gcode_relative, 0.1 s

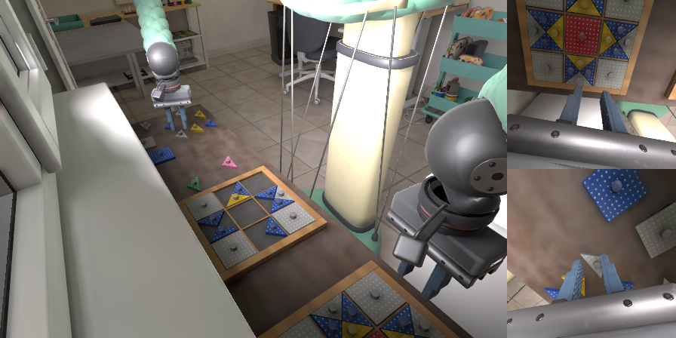R 523 -128 54, 1 3 -100, 95 -32 0, 28. L 361 629 131, 0 0 -100, 0 -100 0, 28. Base. Camera 636 751 502, -30 -74 -60, -90 42 -7

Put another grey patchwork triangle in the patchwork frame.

T1 G91 G1 X-0.8 Y-3.6 Z-1.8 A-0.4 B0.1 C0.9 S27.8
